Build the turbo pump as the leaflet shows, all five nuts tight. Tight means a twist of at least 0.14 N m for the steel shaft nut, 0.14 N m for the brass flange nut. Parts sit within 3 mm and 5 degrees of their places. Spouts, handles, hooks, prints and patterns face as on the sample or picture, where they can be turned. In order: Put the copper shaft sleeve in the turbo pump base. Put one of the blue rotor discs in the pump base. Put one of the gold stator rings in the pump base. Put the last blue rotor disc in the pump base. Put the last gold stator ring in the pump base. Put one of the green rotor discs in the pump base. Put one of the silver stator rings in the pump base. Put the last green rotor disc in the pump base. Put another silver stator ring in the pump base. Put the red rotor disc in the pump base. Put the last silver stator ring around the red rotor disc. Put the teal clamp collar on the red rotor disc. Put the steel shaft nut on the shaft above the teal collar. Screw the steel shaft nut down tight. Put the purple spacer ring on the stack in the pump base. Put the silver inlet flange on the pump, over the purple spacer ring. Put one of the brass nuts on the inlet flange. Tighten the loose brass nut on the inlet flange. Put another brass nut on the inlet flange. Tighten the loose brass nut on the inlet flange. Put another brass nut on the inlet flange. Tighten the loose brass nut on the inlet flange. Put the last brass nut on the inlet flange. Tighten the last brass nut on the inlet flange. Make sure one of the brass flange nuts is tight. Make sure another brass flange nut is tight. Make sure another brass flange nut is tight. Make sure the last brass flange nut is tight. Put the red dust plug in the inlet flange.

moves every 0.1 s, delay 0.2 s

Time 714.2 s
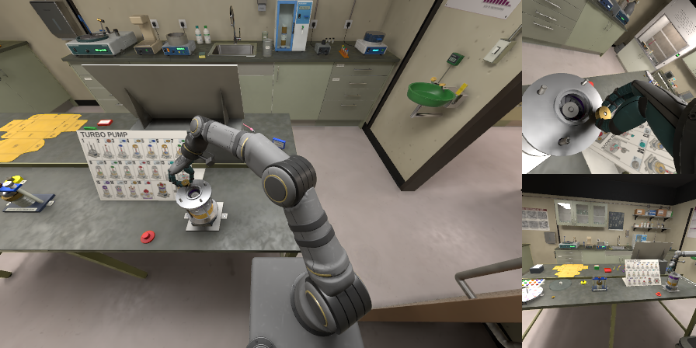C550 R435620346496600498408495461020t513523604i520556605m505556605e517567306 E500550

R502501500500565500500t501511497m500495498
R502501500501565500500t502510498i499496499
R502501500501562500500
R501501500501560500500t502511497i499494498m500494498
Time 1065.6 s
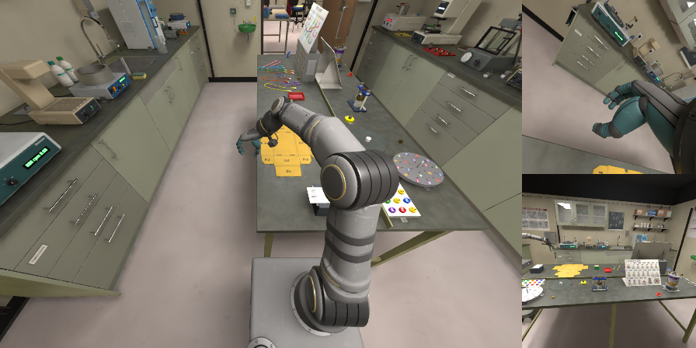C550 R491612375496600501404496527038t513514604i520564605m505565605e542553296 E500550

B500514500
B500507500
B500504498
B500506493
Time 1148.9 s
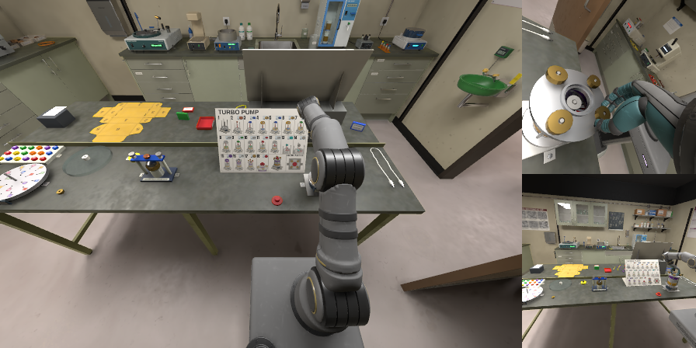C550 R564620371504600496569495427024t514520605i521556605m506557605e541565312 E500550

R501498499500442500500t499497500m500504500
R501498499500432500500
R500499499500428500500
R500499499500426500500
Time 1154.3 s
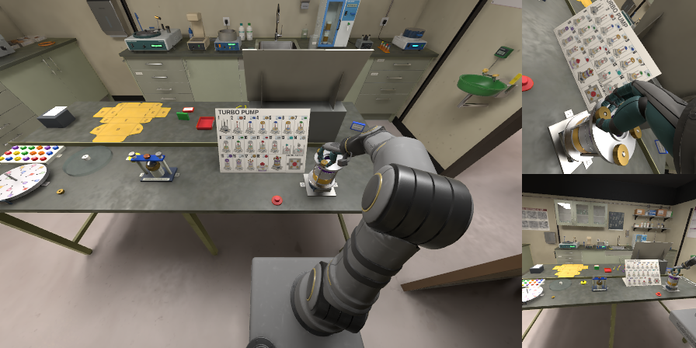C550 R564620371498600504462496592020t512523604i520555605m505556605e548546280 E500550

R500500500501539500500m500493498
R499500501501536500500t501512497i498492498m500491498
R499501501500536500500t501514496i498490498m500490497
R499501501499540499500
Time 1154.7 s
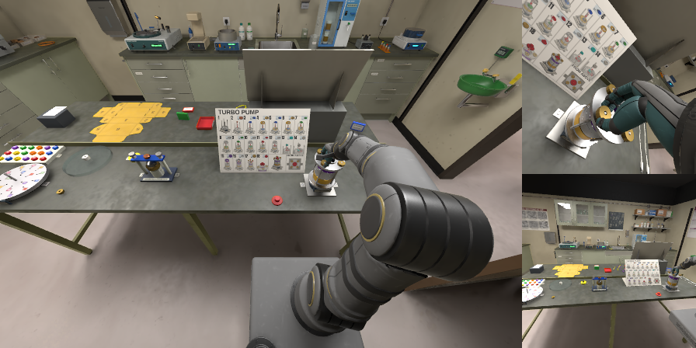C550 R564620371500600504515496599020t513524604i521556605m505557605e544545272 E500550

R500500501499546499500t502514496
R501500501499552498500t503511497i499492498m499492497
R501500501500560498500t502509498i499494498m499493498
R501500501500567498500t502507498m500494498
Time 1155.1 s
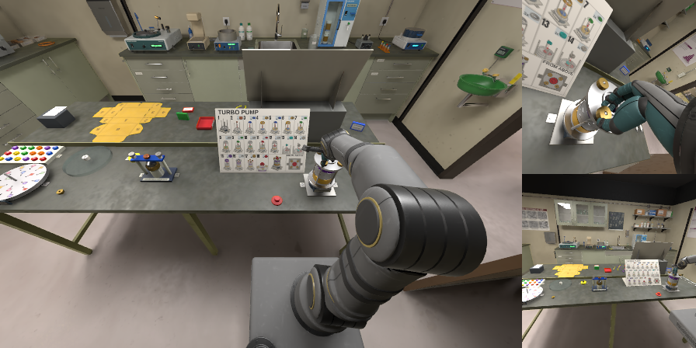C550 R563620371501600504556496583020t512524604i520556605m506557605e543545274 E500550

R501500501499572498500t501507498m500494498
R501500501499573498500t501508498
R500500501499574499500t501512497i499493498m500494498
R500500500499571499500t501515496i499492498m500493498
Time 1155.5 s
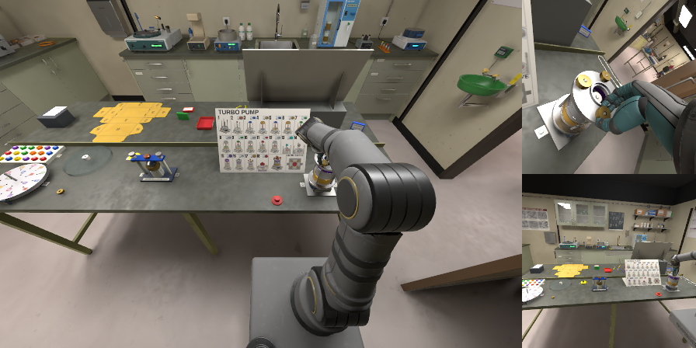C550 R564620371504600502597496525021t513523604i520556605m505556605e541548287 E500550

R500500500499563500500
R500500500499551500500
R500500500499532500500t501512496i498493498
Rt501511497i498494498m500494498
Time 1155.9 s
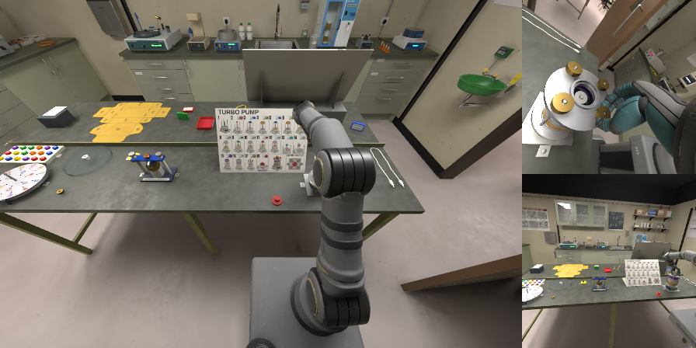C550 R564620371504600498585495447020t513523604i521555605m506556605e539560307 E500550

R500500499t501509498
Rt500510498
Rt500511497
hold
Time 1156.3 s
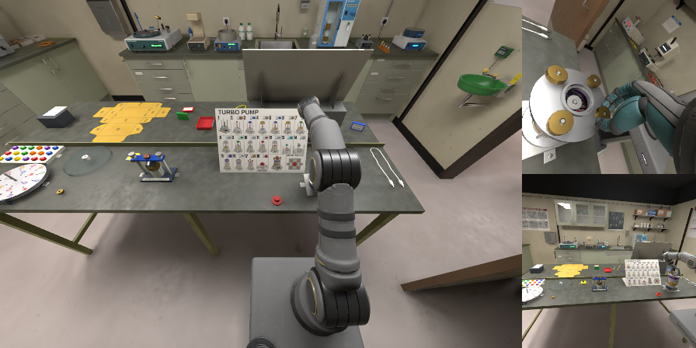C550 R564620371503600496567495426020t513523604i520556605m506556605e540566313 E500550

R500500500500499500500t500505499i499497499m500498499
R500500500500498500500t500499500i500501500m500501500
R500499500500495500500t500499500i500501500m500501500
R500498500500493500500t500498500i500502500m500502500
R500497500500483500500t500498500i500502500m500502500
R500497500501470500500t500496500i500504500m500504500
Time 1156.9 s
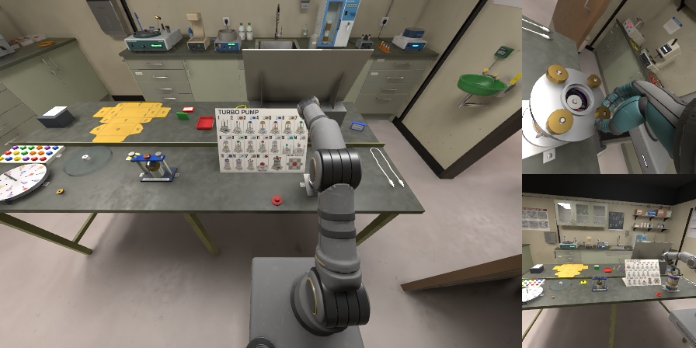C550 R564620371503600496568495427023t514521604i520557605m506557605e540566313 E500550

R500497499501454500500t500496500i500504500m500504500
R501498499501440500500t499497500
R500498499500431500500
R500499499500427500500
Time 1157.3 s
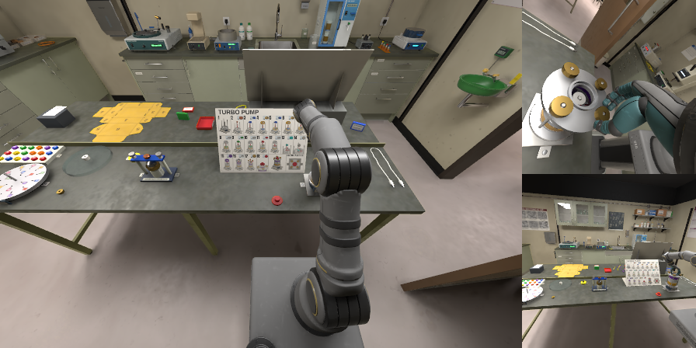C550 R564620371504600498590495456031t514518604i520562605m506562605e539560306 E500550

R500499499500427500500
R500500499500427500500
R500500499500433500500
R500500499500442500500
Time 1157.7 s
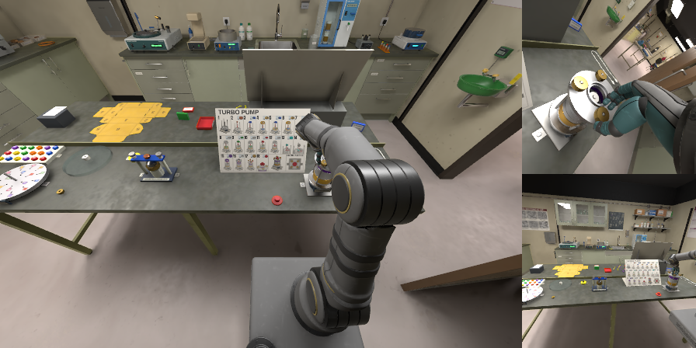C550 R564619371504600501593496535033t513517604i520562605m506562605e541548287 E500550

R500500500501450500500
R501499501501456501500
R502499501501459500500
R502499501501461500500
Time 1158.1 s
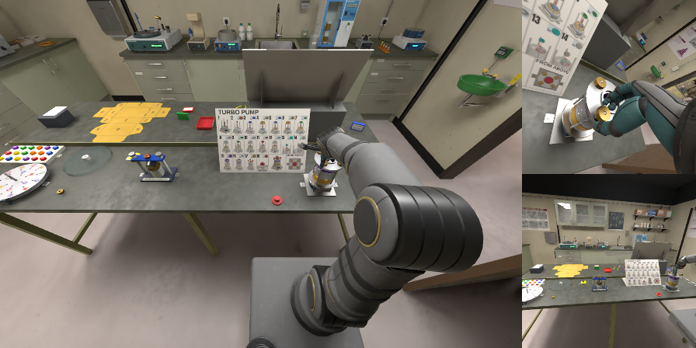C550 R564620371502600503551496586033t513517604i520562605m506562605e543545274 E500550

R502499501501463500500
R502499501500460500500
R501499502500454500500
R500499502501447500500
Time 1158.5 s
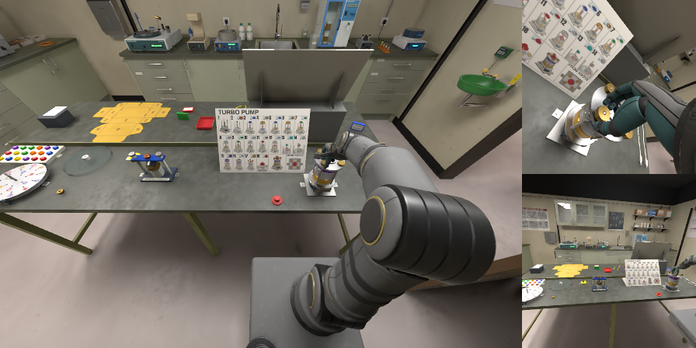C550 R564620370500600504510496599033t513517604i520562605m506562605e544545272 E500550

R500498503502440501500
R500498503502433501500
R500499502501428501500
R500500501500426501500e532531555
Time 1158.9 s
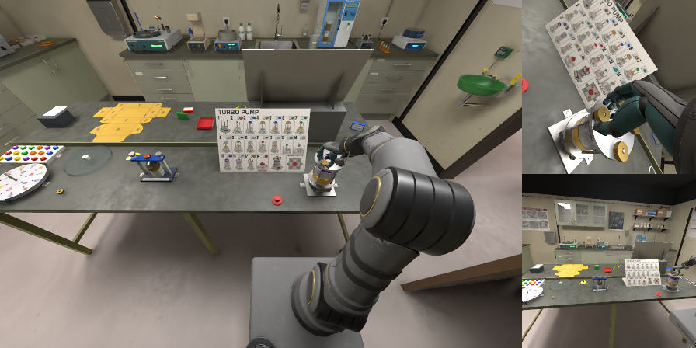C550 R564619371498600504452496588033t513517604i520562605m506562605e548546280 E500550

R500501500500426501500
R501500500500427501500
R501501500500433501500
R501502500500443500500
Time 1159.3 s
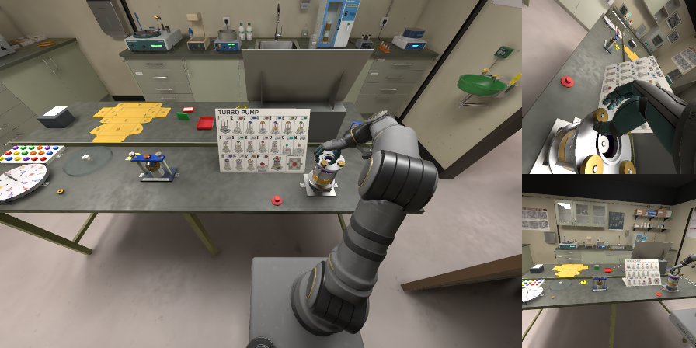C550 R564619371495600501403495523033t513517604i520562605m506562605e557555297 E500550

R501503499500461500500
R500502499500479500500
hold
R500500500t500499500
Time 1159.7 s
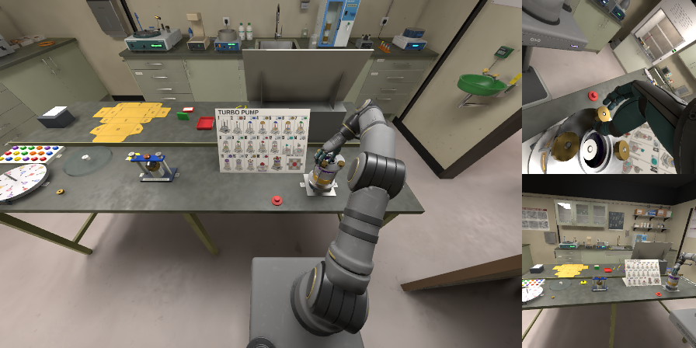C550 R564620371495600499407495463033t513517604i520562605m506562605e562569311 E500550

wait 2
Rt500505500i500496500m500495500
hold
Ri500496500m500495500
Rt500504500i500496500m500496500
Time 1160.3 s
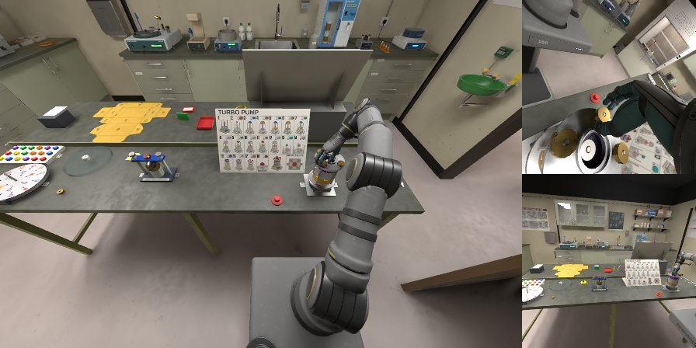C550 R564620371495600498409495460032t513517604i520562605m506561605e562570312 E500550

Rt500503499i500499500m500499499
Rt500508498i499498499m499497498
Rt501515496i499495498m499494497
Rt501516496i499494499m499493498
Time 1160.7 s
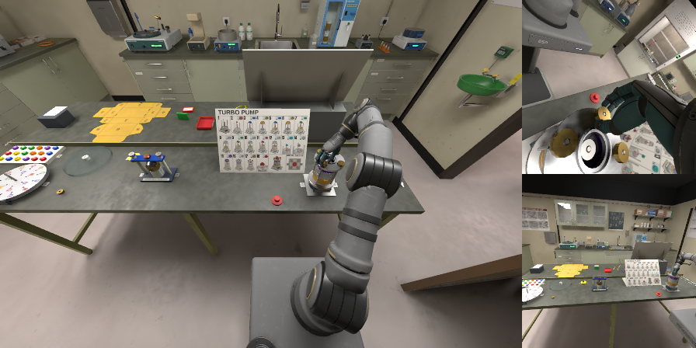C550 R564620371495600498409495460024t513521604i520557605m506557605e562570312 E500550

Rt501516496i499494499m500493498
R499499500500501500500i499494499m500493498
R499500500500503500500t502516495i499493498m500493498
R499500500500505500500
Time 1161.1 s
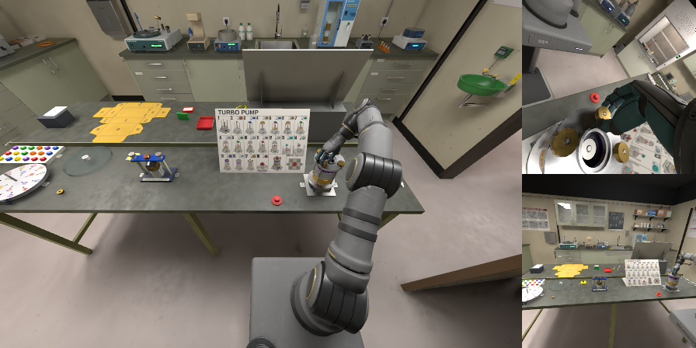C550 R564620371495600498409495460020t513523604i520555605m505555604e562570312 E500550

R499500500500512500500
R499500500500524500500
R499500499500540500500
R499500499500555500500
